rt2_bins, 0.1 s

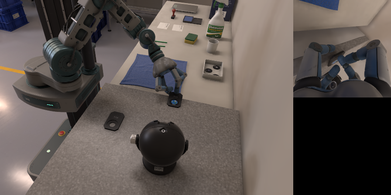R -13 593 18, 45 66 -60, 34 49 80, 17, tips 0 -41 158, 21 0 124, 0 -5 145, -21 0 124. Camera 687 641 594, -72 -19 -66, -28 96 3

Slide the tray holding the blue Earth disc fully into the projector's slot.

0 128 128 128 128 128 128 245 128 132 130 128 128 128 128 128 128 128 128 128
